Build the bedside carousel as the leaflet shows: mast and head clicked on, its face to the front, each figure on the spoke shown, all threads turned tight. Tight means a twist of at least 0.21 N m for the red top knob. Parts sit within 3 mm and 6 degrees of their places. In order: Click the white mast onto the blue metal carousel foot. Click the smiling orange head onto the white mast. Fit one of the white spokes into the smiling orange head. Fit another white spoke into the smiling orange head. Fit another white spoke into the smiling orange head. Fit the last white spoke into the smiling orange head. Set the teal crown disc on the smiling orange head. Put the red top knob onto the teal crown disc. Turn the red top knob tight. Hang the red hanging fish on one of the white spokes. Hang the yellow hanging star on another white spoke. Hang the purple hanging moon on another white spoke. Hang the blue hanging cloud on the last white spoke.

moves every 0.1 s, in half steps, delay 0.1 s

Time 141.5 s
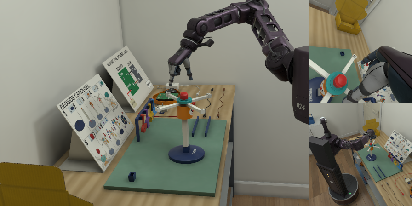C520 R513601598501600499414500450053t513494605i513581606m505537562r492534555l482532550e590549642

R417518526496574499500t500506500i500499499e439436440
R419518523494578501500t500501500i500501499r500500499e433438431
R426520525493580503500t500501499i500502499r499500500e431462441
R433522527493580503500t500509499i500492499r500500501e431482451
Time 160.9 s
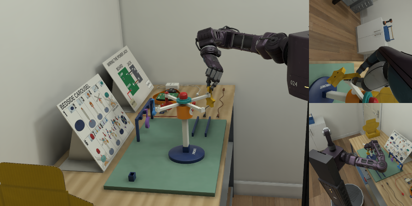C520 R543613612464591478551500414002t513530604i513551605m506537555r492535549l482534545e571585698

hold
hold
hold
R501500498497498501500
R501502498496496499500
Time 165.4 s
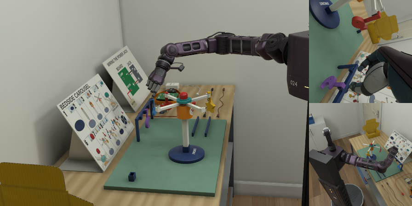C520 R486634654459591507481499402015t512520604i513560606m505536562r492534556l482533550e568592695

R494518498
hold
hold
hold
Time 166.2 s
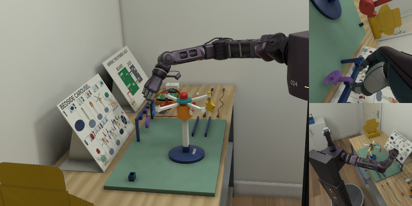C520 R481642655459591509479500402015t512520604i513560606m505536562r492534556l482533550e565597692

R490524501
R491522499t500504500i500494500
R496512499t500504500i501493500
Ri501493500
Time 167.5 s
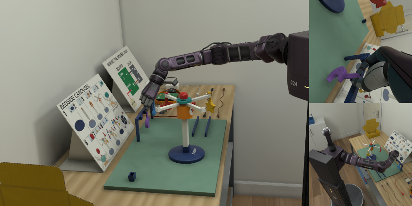C520 R479648655459591509479500402002t513529604i513550605m505537560r492534553l482533548e563601690

R500490500m500500498r500501498
R500470500
R502454497500502500500
R506446492500504500500
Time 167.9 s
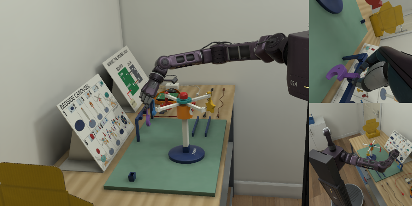C520 R478644655459591509479500402002t512529604i513550605m505537558r492535551l482534546e563600690

R508442488500504500500
R510440485500504500500
R515432478500506500500
R518424473500508500500
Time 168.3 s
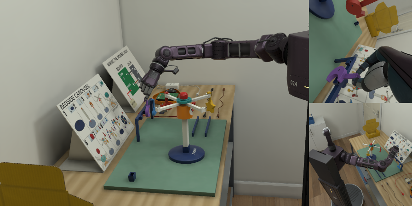C520 R480632653459591510476500403002t512529604i513550605m505537557r492535551l482534546e564596691

R523414465500510500500
R530402452500512500500t501504499i500496500e496476499
R535394444500514500500
R539392439500516500500
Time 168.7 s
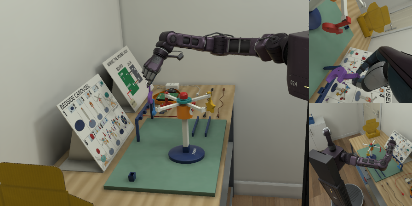C520 R485614645460591514468500405002t513529604i513550606m505537557r492535551l482534546e564592692

R539402439500518500500t501506498i501494498
R536416442500516500500t501507498i501493498e470480473
R535428444498514499500t501508498i501492498m500500499r500500499l500500499
R536434442498514499500t501509498m500500498r500501498e480452477
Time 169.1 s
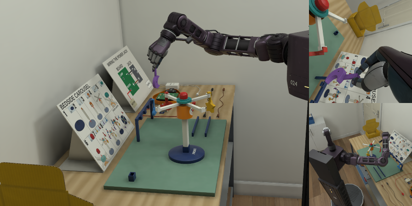C520 R491596635462591518458500409001t513529604i513550606m505537557r492535551l482534546e558589687

R539438439500514500500i502492497l500501498e491426484
R540436437500514500500t501507498e498406484
R547434426500516500500t501508498m500500499e501396474
R555434414500520500500r500500499e504388462
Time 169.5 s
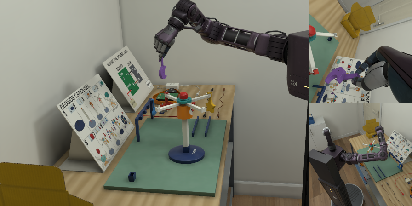C520 R499583622464591522449500414001t513530605i514550606m505537556r492535549l482534544e555575683

R564442405500522500500t501507498i500493498e505386446
R568454399500522500500t501508497i500492497e509390433
R570472393500520500500e516392422
R568490392500520500500e530392412
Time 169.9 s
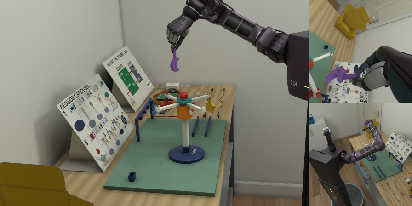C520 R512571601468591528435500424001t513529604i513550605m505537555r492535549l482535544e556551671

R569512394498520499500i501492498e541396403
R568532396497520501500e534418395
R562554404499518502500e522446392
R556574413500516500500e520464388
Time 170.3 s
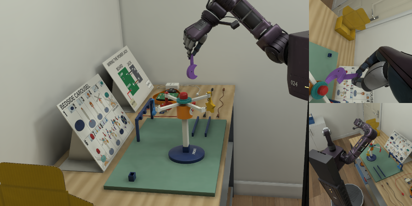C520 R526575579472591532425500434001t513530604i513550606m505537555r492535549l482535544e562530651

R546590428498516499500e511484394
R540602440498514499500e497506401
R526608462498512499500e483522418
R511606483498510499500e478530437
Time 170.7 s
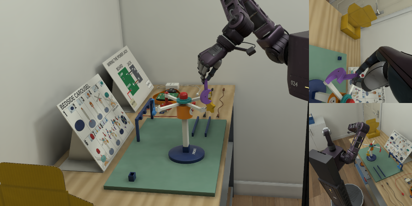C520 R535594565476591535418500443001t513530604i513550606m505537555r492535549l482535544e564526628

R499584504498508499500e476528467
R491554518
R486532524t500507498i501493497
R487522523t501505499i501494498e479518517
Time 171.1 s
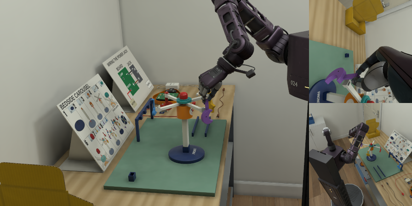C520 R534610566478591536416501446001t513530604i513550606m505537555r492535549l482535544e559532620

R494510513m500500501r500500501l500499501e484514513
R499504504i501495499m500500502e492508504
Rr500499502e500502500
hold
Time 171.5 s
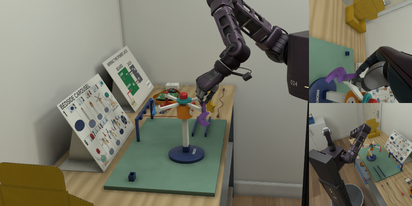C520 R532612569478591535416500446001t513529605i513550606m505537556r492535549l482534545e556534623

hold
R501498498501500503500
R502502501499498504500
R502506501497496505500
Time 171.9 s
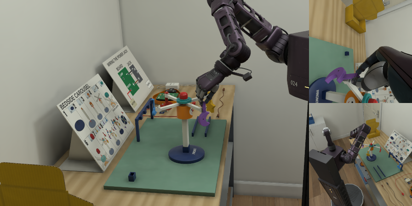C520 R532612569477591535416500446001t513529605i513550606m505537557r492534551l482534545e557534623

R503508499498496503500
R503508499
R501508498
R503508499
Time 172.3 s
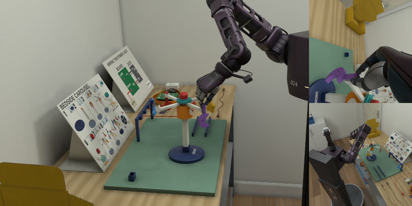C520 R532614569475591534417498444001t513529605i513550606m505537557r492534551l482534545e556535623

R504510501500498500500
R506508502500496500500
hold
hold
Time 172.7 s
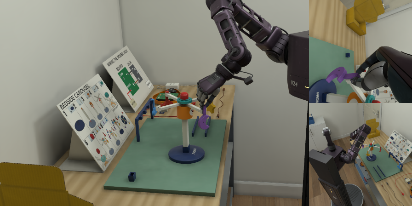C520 R533615569474591534418497443001t513529605i513550606m505537557r492534551l482534545e555536623

hold
hold
R503492499
R503484499t499505499l501500501
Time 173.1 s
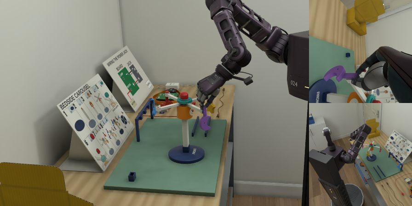C520 R533616570474591533418498443001t513529605i513550606m505537557r492534551l482534545e555536623

hold
R501494498
hold
hold
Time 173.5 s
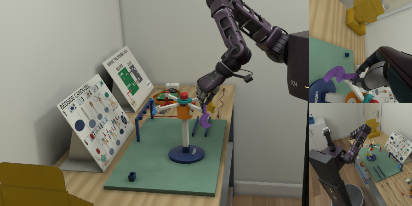C520 R533614570474591533418498443001t512529605i513550606m505537557r492534551l482534546e556535624

hold
hold
R503500499502502501500
R501500498501504503500
hold
